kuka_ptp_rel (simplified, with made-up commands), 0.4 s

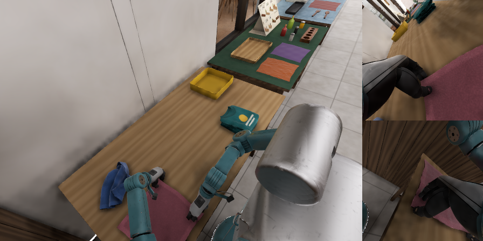R joints 53 9 -80 114 37 -71 16, 298 120 817, 0 1 -100, 21 98 1, 30, tips 15 24 125, 21 69 125, 4 69 125. L joints 60 30 -55 78 80 -67 -45, 544 116 816, 0 0 -100, -21 98 0, 29, tips 16 -24 124, 21 -69 125, 4 -69 125. Torso joints 267. Base. Camera 167 311 1719, 45 -49 -75, -78 -62 -7

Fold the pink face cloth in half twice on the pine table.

R: PTP_REL {A1 0.07, A2 -0.22, A3 -0.15, A4 -0.23, A5 -0.14, A6 -0.23, A7 0.01}
R: SET_index({index_x 1.0, index_y -0.2, index_z -0.1})
L: PTP_REL {A1 0.02, A2 -0.08, A3 -0.01, A4 -0.14, A5 0.00, A6 0.01, A7 -0.06}
L: GRIP(20.6)
L: SET_thumb({thumb_x 0.1, thumb_y -7.4, thumb_z -0.9})
L: SET_index({index_x 0.0, index_y 3.5, index_z -1.5})
L: SET_middle({middle_x 0.0, middle_y 2.2, middle_z -1.0})
